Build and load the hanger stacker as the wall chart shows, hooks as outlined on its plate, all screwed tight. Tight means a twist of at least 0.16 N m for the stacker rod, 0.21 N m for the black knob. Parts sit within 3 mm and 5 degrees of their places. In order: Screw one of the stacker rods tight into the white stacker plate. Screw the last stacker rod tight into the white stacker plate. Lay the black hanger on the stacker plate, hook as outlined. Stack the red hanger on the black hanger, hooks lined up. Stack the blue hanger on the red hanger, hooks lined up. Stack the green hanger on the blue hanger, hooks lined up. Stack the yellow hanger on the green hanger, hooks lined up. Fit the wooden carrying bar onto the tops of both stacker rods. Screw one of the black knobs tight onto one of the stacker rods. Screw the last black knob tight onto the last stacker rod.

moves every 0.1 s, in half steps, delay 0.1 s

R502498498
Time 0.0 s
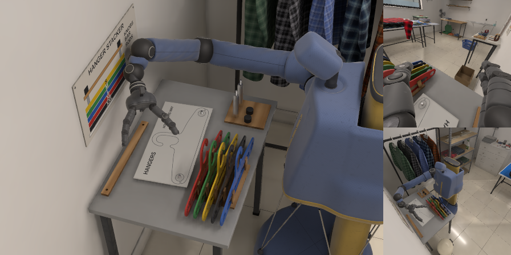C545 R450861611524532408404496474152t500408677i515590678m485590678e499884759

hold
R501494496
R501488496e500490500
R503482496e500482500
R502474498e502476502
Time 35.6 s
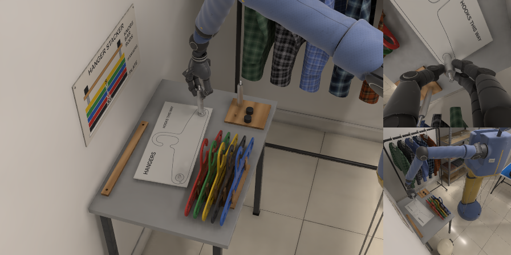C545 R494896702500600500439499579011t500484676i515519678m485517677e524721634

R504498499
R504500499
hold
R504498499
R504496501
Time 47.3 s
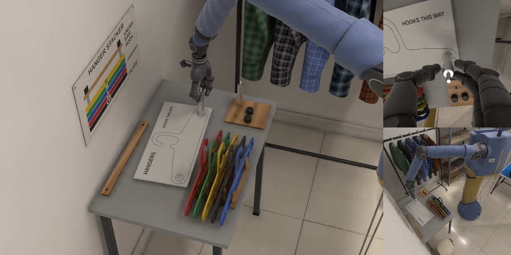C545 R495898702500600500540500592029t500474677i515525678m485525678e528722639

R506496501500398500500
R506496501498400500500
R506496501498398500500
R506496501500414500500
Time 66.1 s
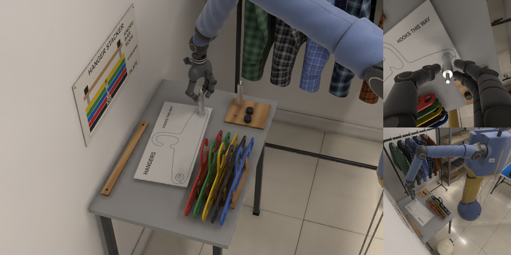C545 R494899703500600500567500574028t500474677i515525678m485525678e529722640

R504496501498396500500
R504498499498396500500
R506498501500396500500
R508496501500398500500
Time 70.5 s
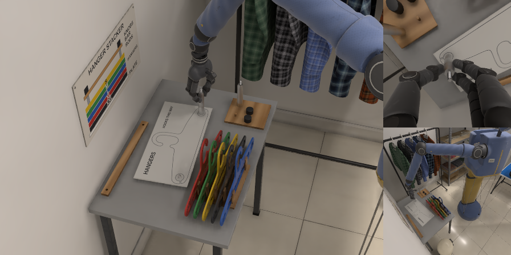C545 R495899705500600500417500444011t500483676i515521678m485511677e542721651

R507496491500602500500
R505496491500602498500
R503496490500602498500e514526514
R499496492500606500500
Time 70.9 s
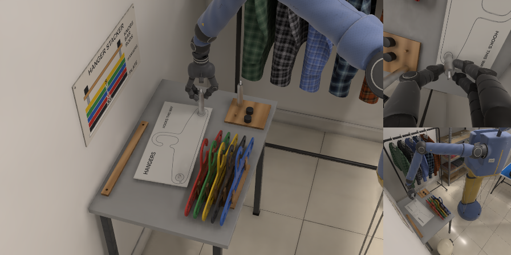C545 R496899704500600500402500517011t500483676i515521678m485511677e545721653

R499496492500606500500
R499496494500568500500
R497496495500526500500
hold
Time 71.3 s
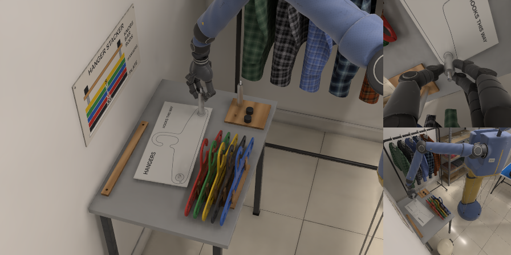C545 R496899703500600500434500575010t500483676i515521678m485511677e550722657

hold
R500496498500500500500
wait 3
R500496498500500500500
Ri500485495m500495498
hold
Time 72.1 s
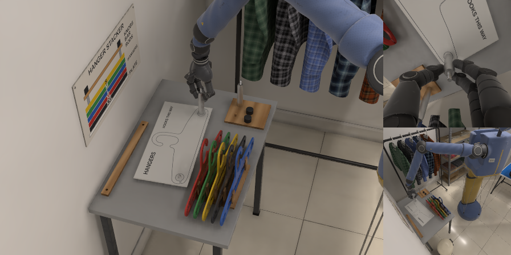C545 R496899703500600501436500577010t500483676i515521678m485511677e550722657

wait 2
R498496498500498500500t500508497i500492498m500497499
R499496496500494502500t500501500i500499500m500499500
R499496496498486502500t500499500i500502500m500502500
R498496498498474500500t500498500i500503500m500503500
R498496498500442500500t500497500i500503500m500505500
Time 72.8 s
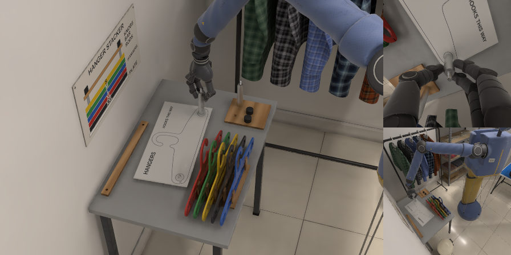C545 R496899703500600500431500572014t500481677i515523678m485511677e550722657

R500496498500410500500t500493500i500506500m500512501
R502496498500396500500i500503500m500514501
R502498500500392500500i500499500m500513501
R503496505500392500500m500506500
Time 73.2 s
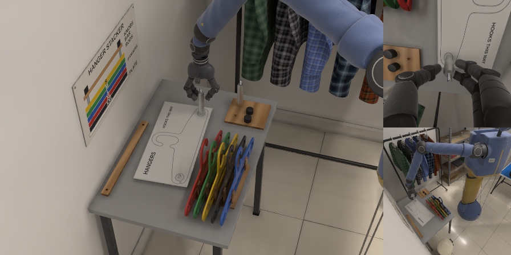C545 R496899703500600500401500516029t500475677i515528678m485524678e547721654

R501496504498394500500m500501500
R502496502498394500500m500497500
R502498500500394500500
R500498500500396502500
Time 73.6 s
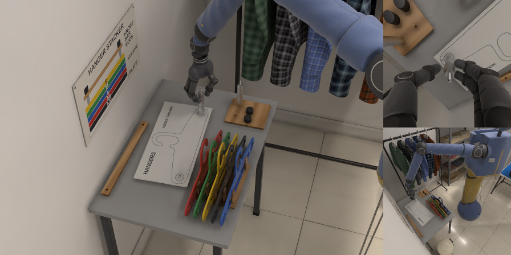C545 R496899704500600500420500440029t500474677i515525678m485526678e542721651

R500496500500404502500
R500496500500438500500
R502496500500476500500
hold
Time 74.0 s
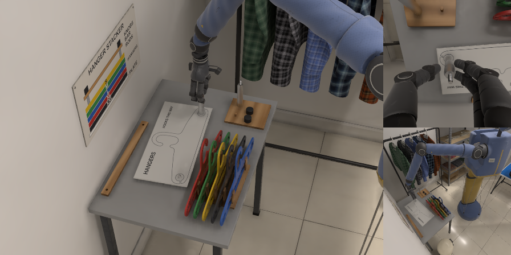C545 R495899704500600500464500407029t500474677i515525678m485525678e539721649

hold
Rt500503500i500496500m500497500
Rt500505500i500495500m500495500
R500496498500502500500t500505500i500495500m500495500
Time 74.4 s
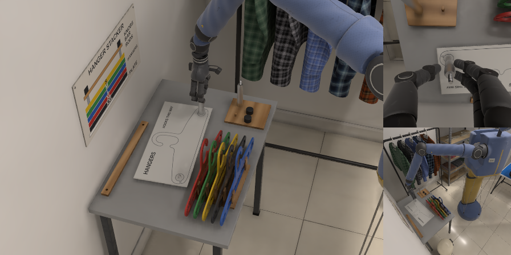C545 R495899705500600500465500406025t500475677i515523678m485523678e539721649

Rt500505500i500495500m500500499
R502496498500504500500t500505500i500498500m500501500
R502498498500508500500t500505500i500500499m500501500
R504498501500520500500t500505500
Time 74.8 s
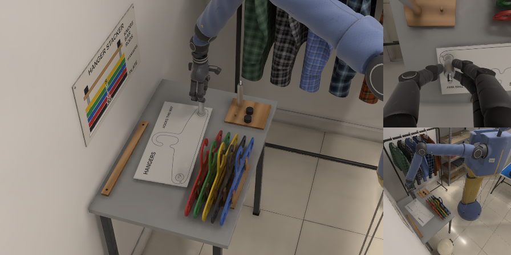C545 R495899704500600500463500407017t500482677i515520679m485523678e539721649

R504498499500532500500t500507497i500492498m500494498
R502496498502544500500t500514493i500485495m500487495
R502496498502550500500t500517491i500482494m500484494
R502496498500554500500i500484494
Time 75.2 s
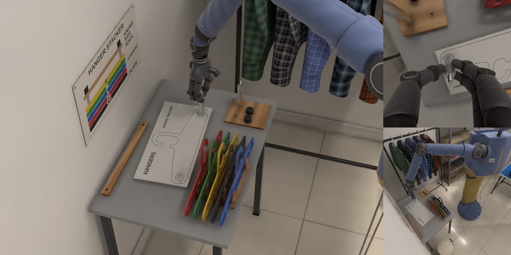C545 R496899704500600500440500420013t500484676i515519678m485521677e540721650

R502494498500554500500t500520490i500482493m500484494
R502494498500554500500t500523489i500480493m500483494
R502494498502550500500t500525487i500478491m500481493
R502494500502532500500
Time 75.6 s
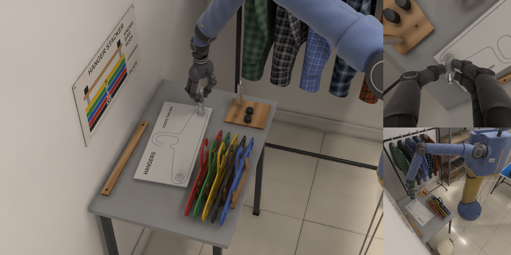C545 R496899704500600499413500450012t500484676i515518678m485520677e542721651

hold
hold
R502494500500542500500
R502494498500578500500
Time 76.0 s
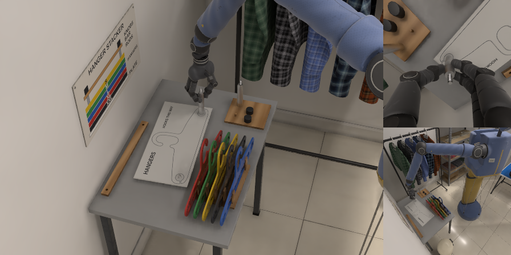C545 R496899704500600500408500461012t500484676i515518678m485519677e543721651

R502494498502564500500
hold
hold
R502494502500500500500
